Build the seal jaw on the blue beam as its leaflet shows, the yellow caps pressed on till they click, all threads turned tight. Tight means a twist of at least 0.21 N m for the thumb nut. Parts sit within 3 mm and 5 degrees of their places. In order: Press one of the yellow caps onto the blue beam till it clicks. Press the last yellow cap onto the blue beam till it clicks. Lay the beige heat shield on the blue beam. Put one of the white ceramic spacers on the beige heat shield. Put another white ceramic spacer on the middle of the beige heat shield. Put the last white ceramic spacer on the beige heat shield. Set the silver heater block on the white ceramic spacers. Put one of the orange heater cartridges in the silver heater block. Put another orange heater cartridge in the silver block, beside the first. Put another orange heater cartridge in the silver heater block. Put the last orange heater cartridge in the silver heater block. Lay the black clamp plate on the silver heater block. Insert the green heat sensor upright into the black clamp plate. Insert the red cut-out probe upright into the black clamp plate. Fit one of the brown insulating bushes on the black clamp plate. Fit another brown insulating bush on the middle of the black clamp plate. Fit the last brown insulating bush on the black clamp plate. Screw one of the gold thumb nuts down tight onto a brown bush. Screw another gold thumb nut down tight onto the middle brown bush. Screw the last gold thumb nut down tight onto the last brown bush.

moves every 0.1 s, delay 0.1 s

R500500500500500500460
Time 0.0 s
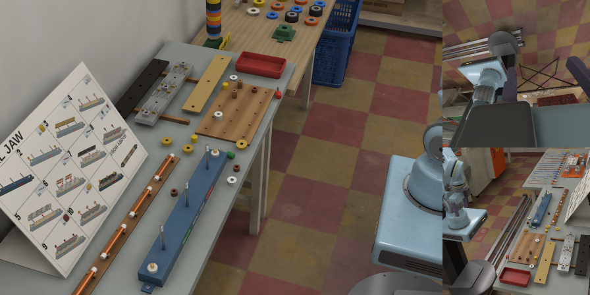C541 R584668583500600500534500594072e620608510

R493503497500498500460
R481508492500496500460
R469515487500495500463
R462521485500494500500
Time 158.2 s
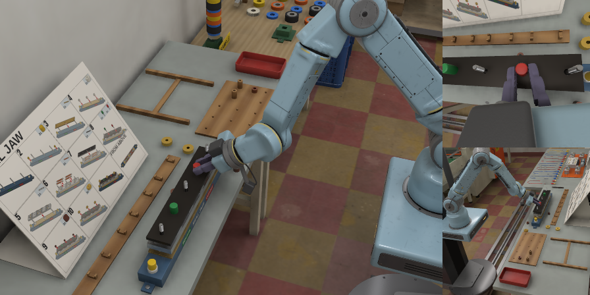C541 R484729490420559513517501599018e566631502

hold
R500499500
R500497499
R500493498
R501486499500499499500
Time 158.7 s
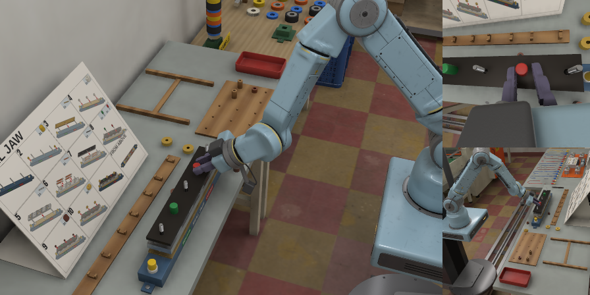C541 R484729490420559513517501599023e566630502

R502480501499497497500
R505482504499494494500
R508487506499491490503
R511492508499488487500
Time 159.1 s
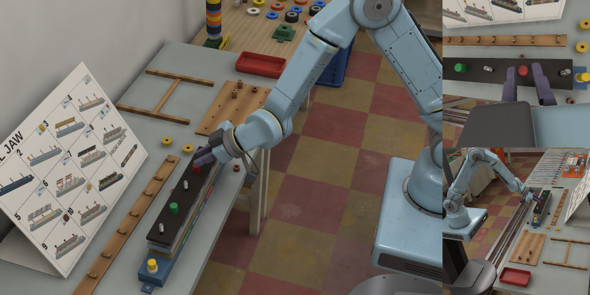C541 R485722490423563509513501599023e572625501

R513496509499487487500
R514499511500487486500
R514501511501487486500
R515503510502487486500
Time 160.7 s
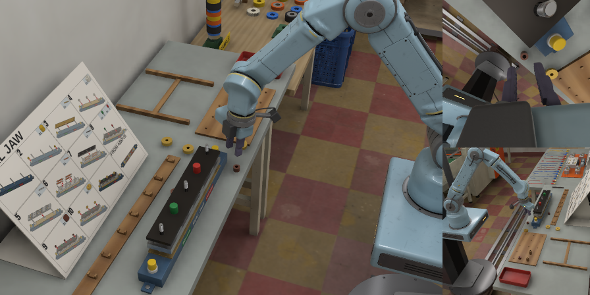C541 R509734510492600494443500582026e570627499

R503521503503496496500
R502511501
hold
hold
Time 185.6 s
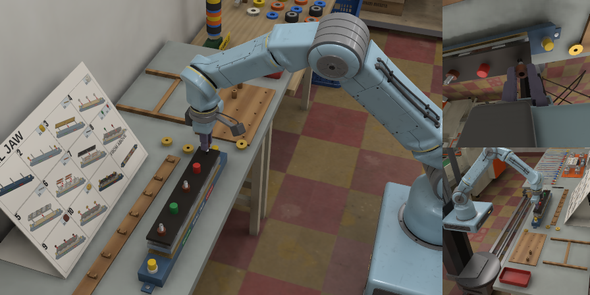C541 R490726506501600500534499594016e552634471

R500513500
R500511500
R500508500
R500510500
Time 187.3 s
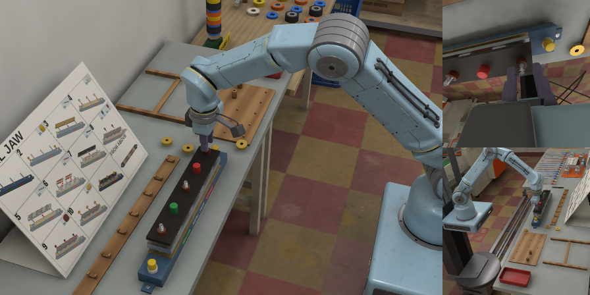C541 R490724506501600500534500594024e553634471

R494480513500496500500
R489502521500493500513
R486522525499491499500
R486533527500491500500
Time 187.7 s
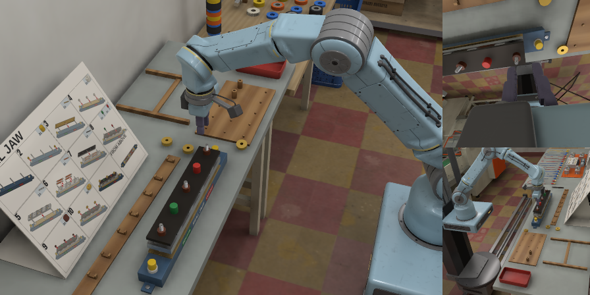C541 R487716511501600500529500596025e553634474

R485539528500492500500
R486539525500493500500
R489536521500493501500
R491534518500494501500
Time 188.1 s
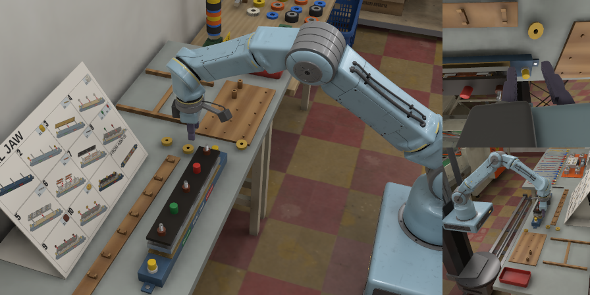C541 R481732522502600500516500599037e544646483

R493527514500496501500
R495519508500497501500
R498509504
R499503501
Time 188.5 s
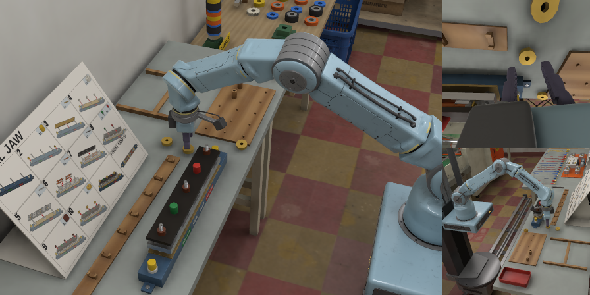C541 R477744528501600499509501600037e539655490

hold
hold
R500504500
R500508500
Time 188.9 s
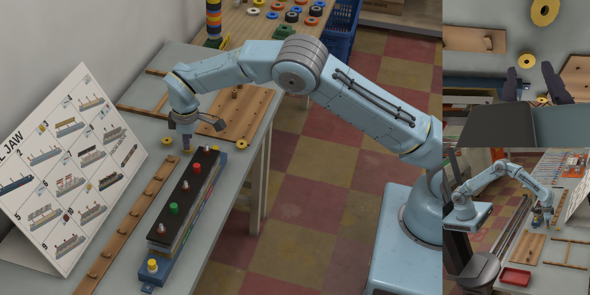C541 R477745528500600500509500600037e539656490

R500511500
R501512500
R501511501
R500509502
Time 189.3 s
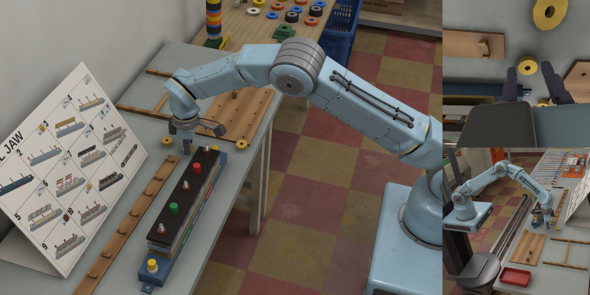C541 R477749528500600500509500600037e538658490

R500506502
R500503502500499500480
hold
hold
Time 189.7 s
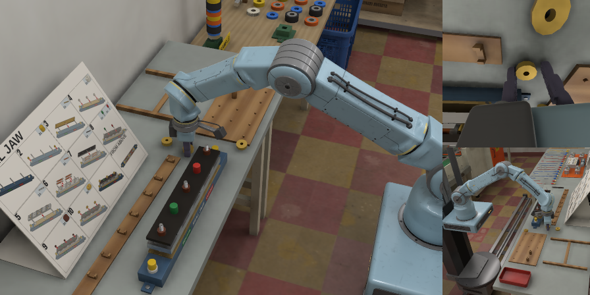C541 R477751529500600500508500600036e537659491

hold
hold
hold
R500498499
R500490498500497500500
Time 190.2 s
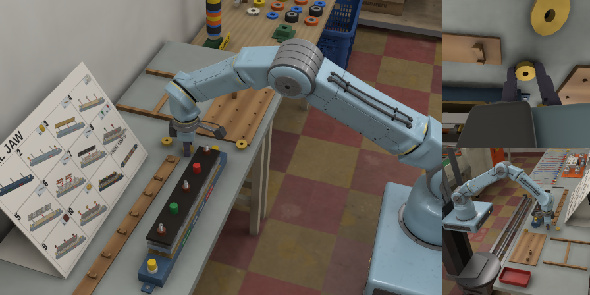C541 R477752529500600500508500600027e537659491

R500480495500492500500
R499469487500484500500
R497463478500476500500e510478486
R496464469500469500500e511477483
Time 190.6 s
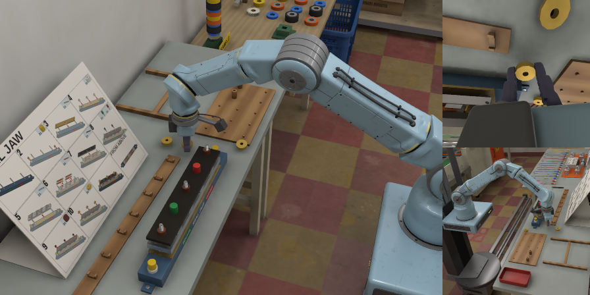C541 R477744526500600499495501600027e540654490

R496469462500464499500e512478485
R495474458500462500500
R495478455500461500500
R495482453500461500500
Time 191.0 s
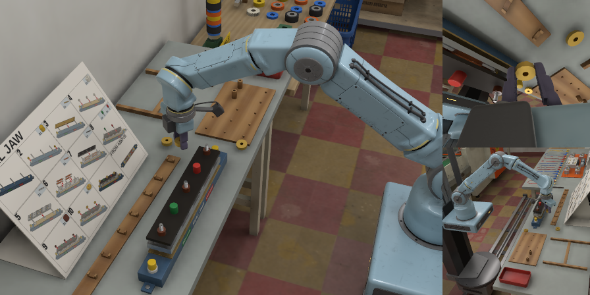C541 R475730511500600500446500584027e545645483

R494485452500460500500
R494488452500460500500
R495489451500459500500
R495491451500460500500
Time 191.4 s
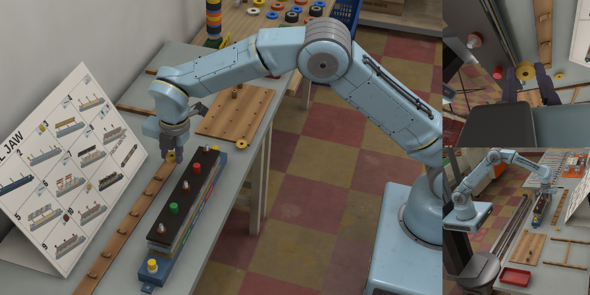C541 R474723492501600500410500544027e548640477

R494492450500459500500
R494495451500458500500
R495496452499459500500
R495498457499462500500
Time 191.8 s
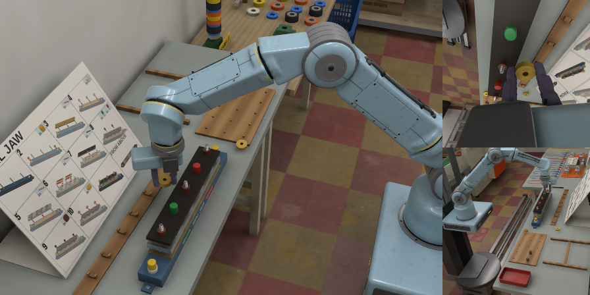C541 R471719468501600501403501476027e548639471

R496500461500464500500
R497504469500469500500
R498506477500474500500
R498507488500483500500
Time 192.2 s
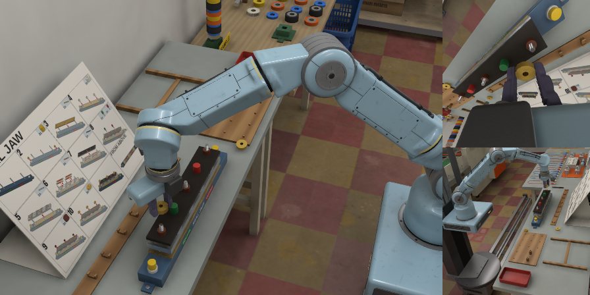C541 R470720451501600500430501429027e545642467

R499507494499491500500
hold
R500501500
hold
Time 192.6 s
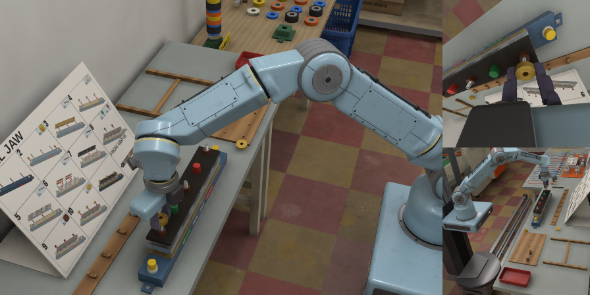C541 R469722447501600500443500418027e544644467

hold
R500501500
R499502500
R499503499
R500504499
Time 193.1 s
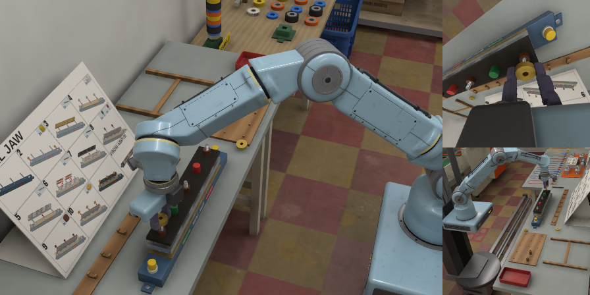C541 R469723447501600500443500418027e544644467

R500506500
R500508500e499502496
R500507500
R500504500501502500500
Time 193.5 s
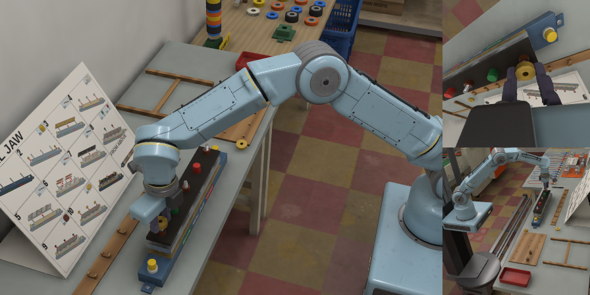C541 R469725447501600500442500418027e543645466

R501502500501515500500
R503501498500530500500
R503500496500543500500
R503500495501551500500
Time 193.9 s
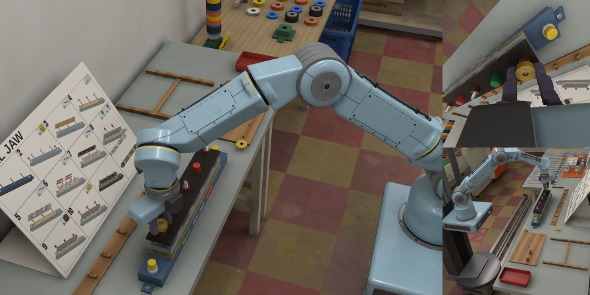C541 R470726447501600500431501428027e543645464

R502500494501553500500
R501500494501553500500
R499500494501553500500
R498500494501556500500
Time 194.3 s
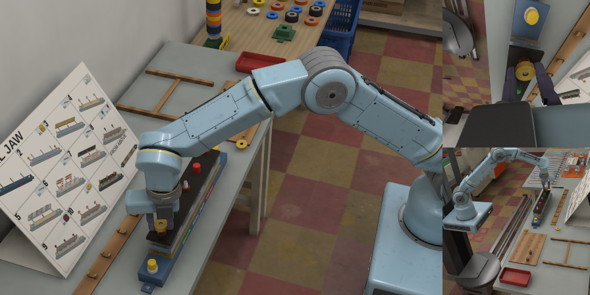C541 R471727444501600500400501504027e545643457

R497500495501555500500
R496500495501556500500
R495500497501556500500e498508479
R494500498500556500500e498509480
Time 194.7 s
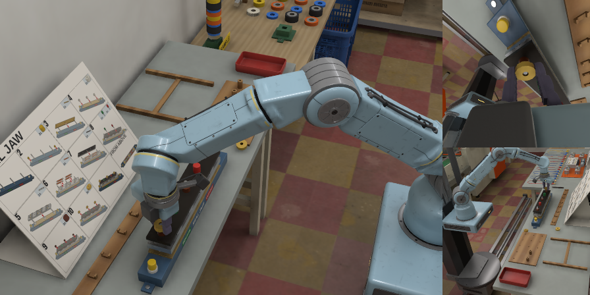C541 R470727442501600500437500578027e545645449

R493500499500556500500e497510482
R493500500501556500500
R493500502501556500500
R494500503500555500500
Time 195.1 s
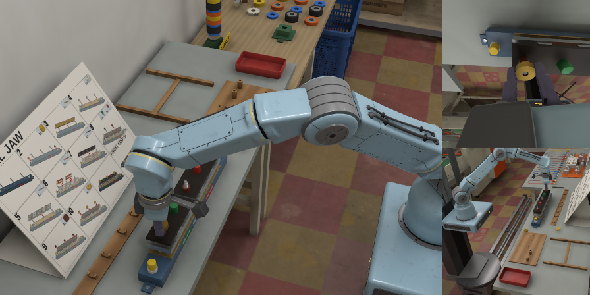C541 R467727441501600500507500600027e544649441

R495500505500555500500
R496500505500555500500
R497500506501555500500
R498500507501556500500
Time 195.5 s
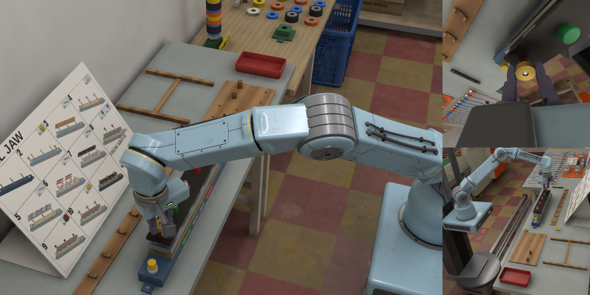C541 R465727443501600500585499552027e543653436

R499500507500556500500e499511486
R501500507500556500500e500511485
R502500507501555500500e501510486
R503500506501555500500e501510486
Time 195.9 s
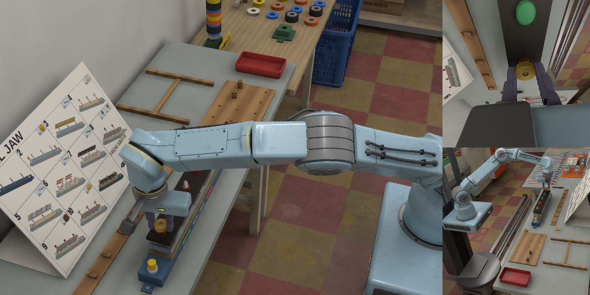C541 R464727445501600500596499470027e542658430

R504500505501556500500e502510485
R505500504501557500500e502512483
R506500503501556500500e502513482
R506500502501556500500e502514483
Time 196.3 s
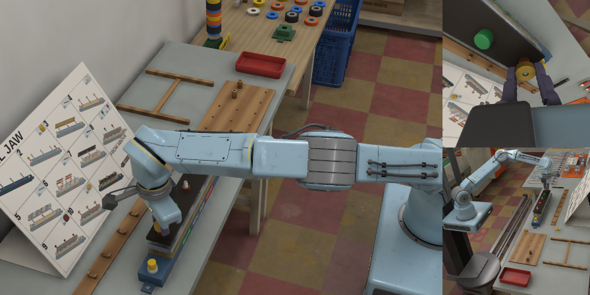C541 R466727447501600500550500414027e543663424

R506500500501555500500e502516483
R506500499501555500500e503518482
R505500498501549500500e502517485
R504500498501541500500e501515488
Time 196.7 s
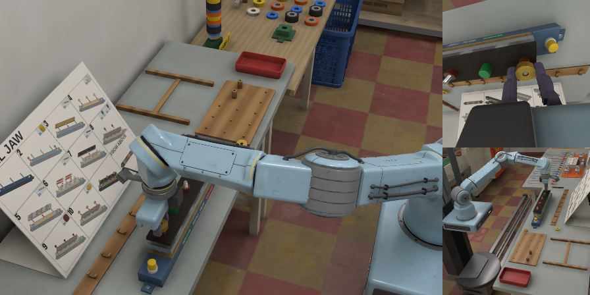C541 R468727448501600500469500405027e544669416

R502500499501524500500
R501500500501510500500
R500500500
hold
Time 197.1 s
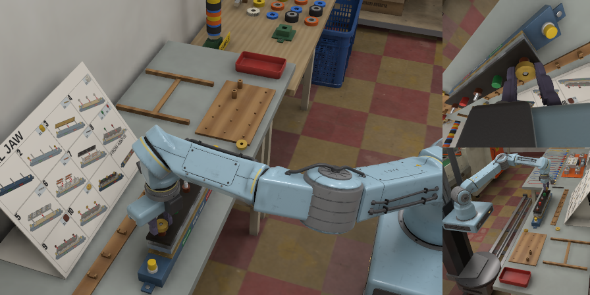C541 R470727447501600500427501432027e544673413

R500500501500499500510
R500500503500487500507
R499500505500472500500
R497500505500459500500
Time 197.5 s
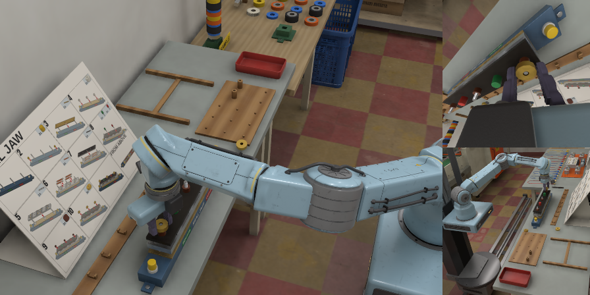C541 R470727447500600500428500430030e544672414

R494500504500450500500
R492500502500447500500
R492500500500445500500
R492500498500444500500
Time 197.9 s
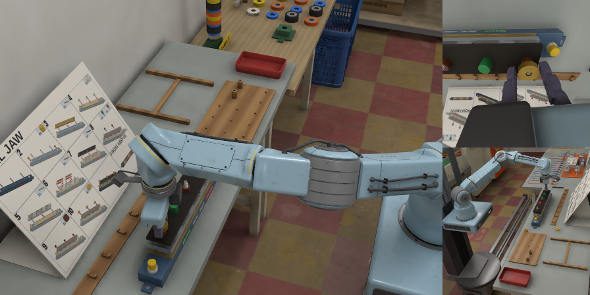C541 R468727449501600500495500400034e543665420

R492499497500446500500e497492515
R493499495500446500500e497493514
R495500494500445500500e498491514
R496500493499445500500e499491513
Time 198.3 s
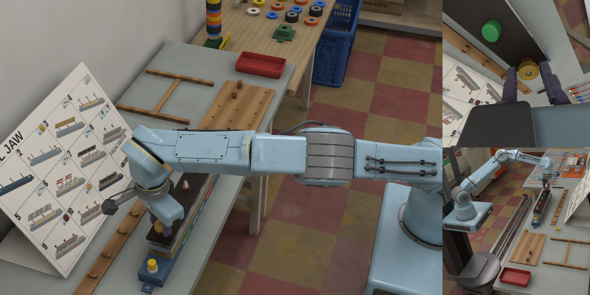C541 R464727447500600501572500431034e542661427

R497500492500445500500
R499500492500445500500
R501499492500446500500
R503500493500444500500
